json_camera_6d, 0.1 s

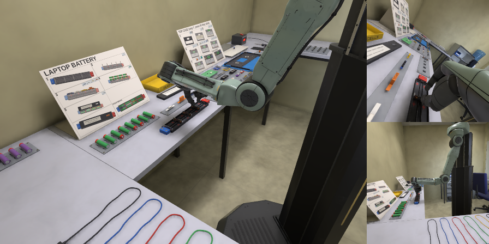R 61 -101 1142, 16 73 66, 73 -54 42, 5, tips 20 38 148, 21 73 150, 8 53 86, -13 48 79. Base. Camera 1334, -2 -84 -54
{"arm": {"position": [0.061, -0.101, 1.142], "rotation": [-0.662, -0.418, 0.622, 0.732, -0.540, 0.415], "gripper": 0.005, "thumb": [0.020, 0.038, 0.148], "index": [0.021, 0.073, 0.150], "middle": [0.008, 0.053, 0.086], "ring": [-0.013, 0.048, 0.079]}, "base": [0.000, 0.000, 0.000]}

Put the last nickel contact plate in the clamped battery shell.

{"arm": {"position": [0.082, -0.123, 1.161], "rotation": [-0.662, -0.416, 0.623, 0.732, -0.534, 0.422], "gripper": 0.004, "thumb": [0.020, 0.040, 0.148], "index": [0.021, 0.073, 0.150], "middle": [0.007, 0.053, 0.088], "ring": [-0.013, 0.048, 0.080]}, "base": [0.000, 0.000, 0.000]}
